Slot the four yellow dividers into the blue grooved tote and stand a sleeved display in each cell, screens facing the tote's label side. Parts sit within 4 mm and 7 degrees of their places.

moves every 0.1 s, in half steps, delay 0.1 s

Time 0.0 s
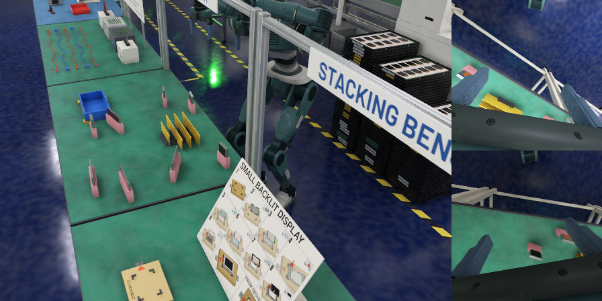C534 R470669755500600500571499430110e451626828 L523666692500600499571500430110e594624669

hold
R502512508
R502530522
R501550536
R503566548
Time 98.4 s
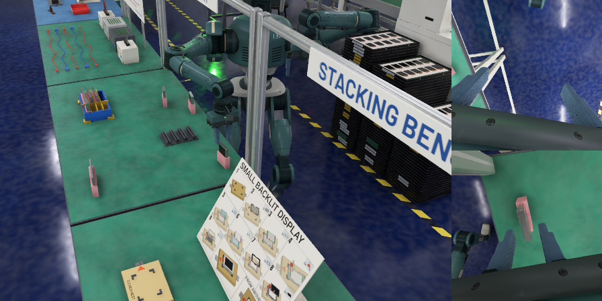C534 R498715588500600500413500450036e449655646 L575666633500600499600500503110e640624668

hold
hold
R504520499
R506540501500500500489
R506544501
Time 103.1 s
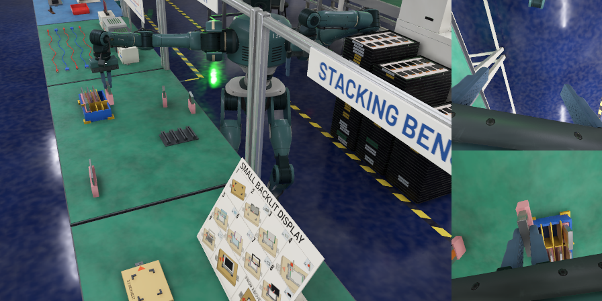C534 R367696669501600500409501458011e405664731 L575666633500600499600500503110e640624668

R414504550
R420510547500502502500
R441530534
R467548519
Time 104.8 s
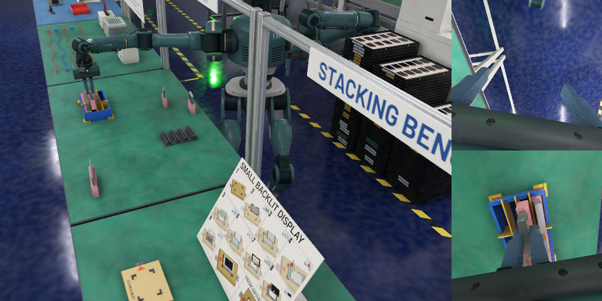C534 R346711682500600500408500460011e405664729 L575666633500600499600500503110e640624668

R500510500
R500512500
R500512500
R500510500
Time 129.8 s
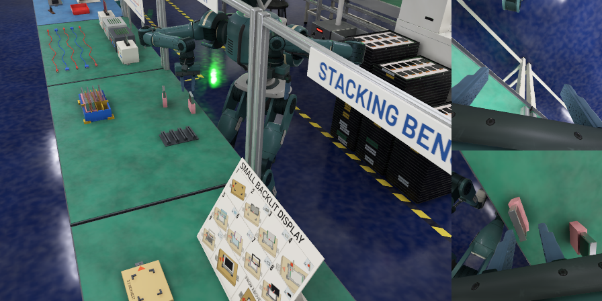C534 R458715699499600500403499476036e404668752 L546686631500600500584500445110e620644635

R506500499500498498500
hold
hold
R500512500502500500500
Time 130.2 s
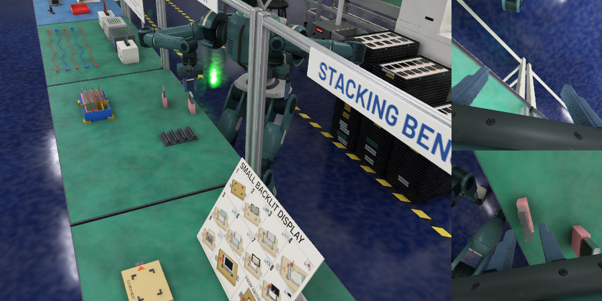C534 R459715699500600500404500473036e404669752 L546686631500600500584500445110e620644635

R504526501502498498489
R504532501
R502532502
R500528502
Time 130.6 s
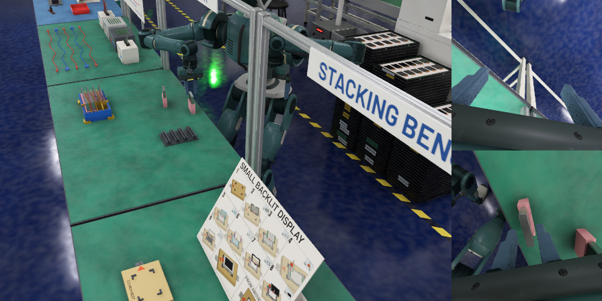C534 R460721699501600500404501472025e405672752 L546686631500600500584500445110e620644635

R500522500e500504502
R500512500e500498500
hold
R500500500
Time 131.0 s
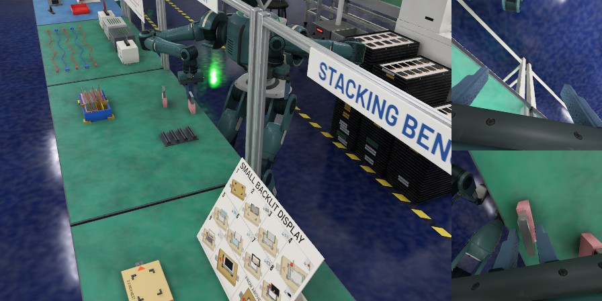C534 R460725699501600500404501472025e405672752 L546686631500600500584500445110e620644635

R500500500500500500483
hold
hold
hold
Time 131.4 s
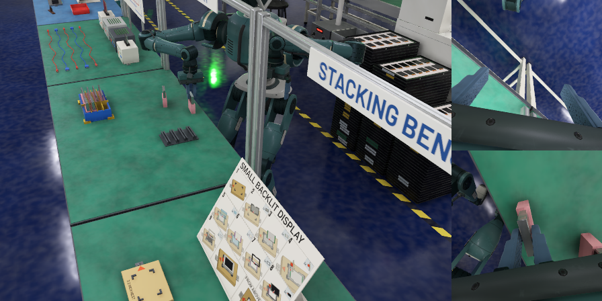C534 R460725699501600500404501472012e405672752 L546686631500600500584500445110e620644635

hold
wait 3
R500476500
R496450499
R483432497
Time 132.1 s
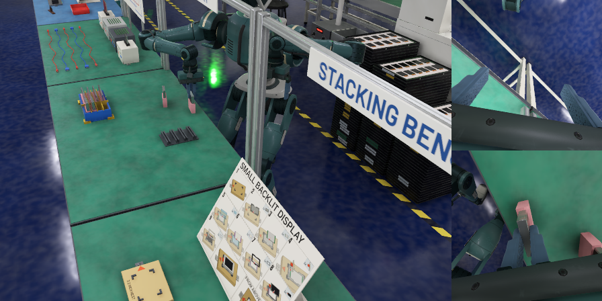C534 R460721699501600500404501472011e405670752 L546686631500600500584500445110e620644635

R469424496500498500500
R448426494
R431434491500498500500
R416448490500498502500
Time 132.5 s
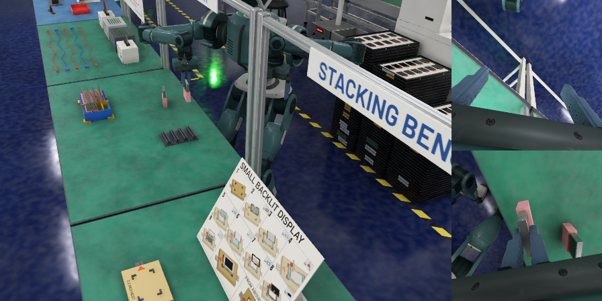C534 R451705698501600500404501471011e404663758 L546686631500600500584500445110e620644635

R406462488500496502500
R400474487
R398484488500496502500
R398490488
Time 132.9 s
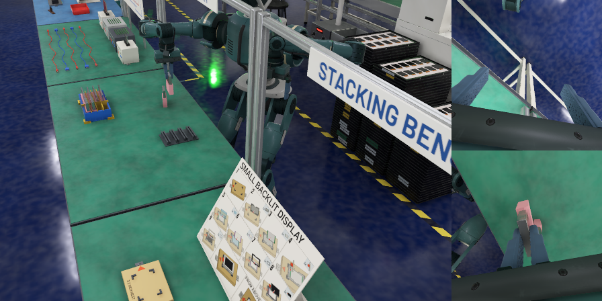C534 R429697695501600500405501468011e404661765 L546686631500600500584500445110e620644635

R397496486500498502500
R395500486500496500500e498494500
R395502486
R395500486500496502500
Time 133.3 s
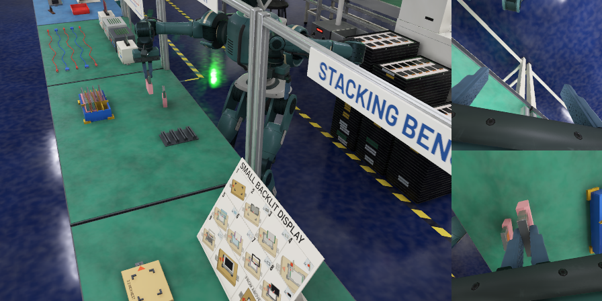C534 R406696692502600500406502466011e404661765 L546686631500600500584500445110e620644635

R395500486
R395500484500496502500
R395502484
R397502484500496502500
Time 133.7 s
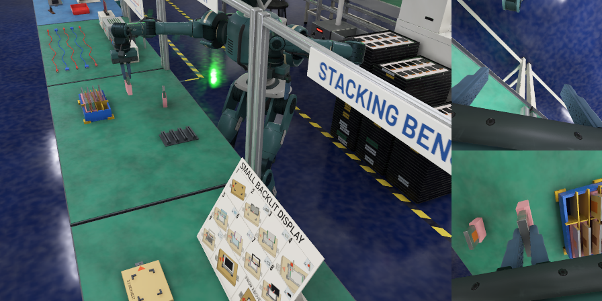C534 R383696689502600500407502463011e404660758 L546686631500600500584500445110e620644635

R399502483
R409504485
R420508485500496502500
R432518487
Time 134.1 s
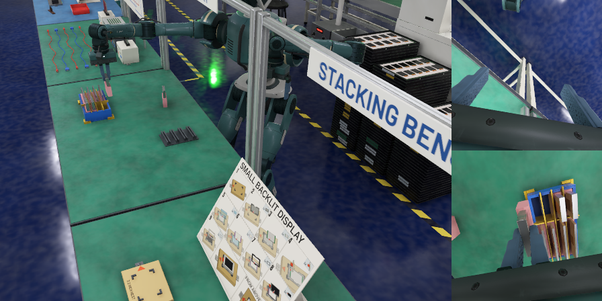C534 R362697686501600501408502462011e406657743 L546686631500600500584500445110e620644635

R453538491
R473550495
R487550496
R498538498
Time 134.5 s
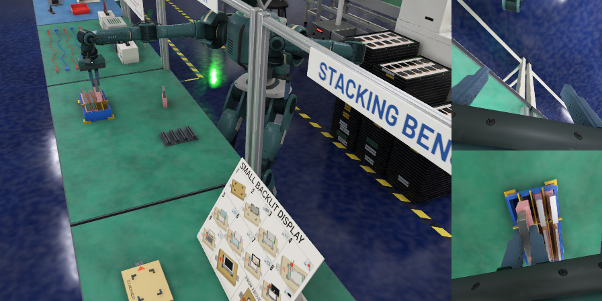C534 R353705685501600501408501461011e408659735 L546686631500600500584500445110e620644635

R502518498
hold
hold
hold
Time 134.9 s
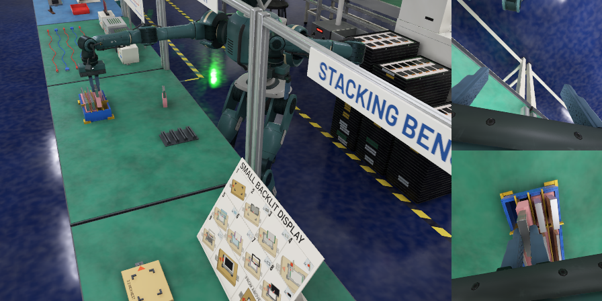C534 R353709684500600501408500460011e408660735 L546686631500600500584500445110e620644635

R500500500
R500504500
R502508502
R502510502500500502500
R500510500
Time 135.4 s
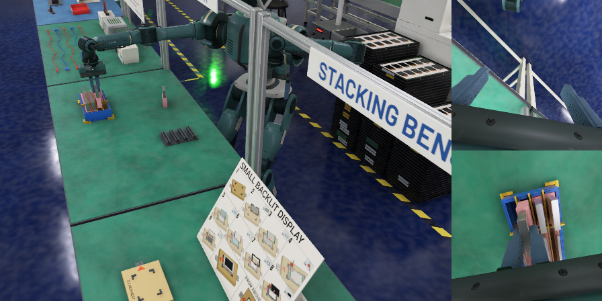C534 R353710684500600501408500460011e407661737 L546686631500600500584500445110e620644635

R498510500
R500510500
R500510500
R500510500
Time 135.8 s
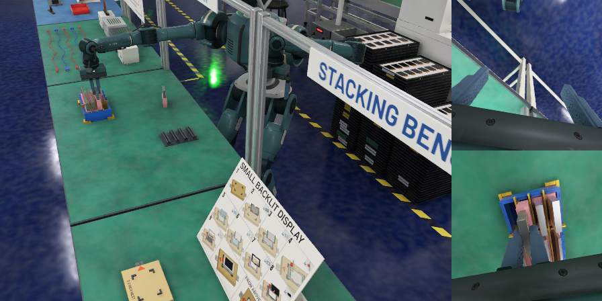C534 R353713685499600501408500460011e407663737 L546686631500600500584500445110e620644635

R500512500
R500512500
R500510500
R500510500
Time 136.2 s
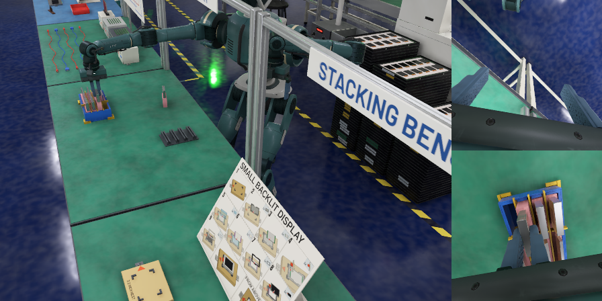C534 R353715684499600501408500460011e407664737 L546686631500600500584500445110e620644635

R500510500
R500510500
R500510500
R500512500
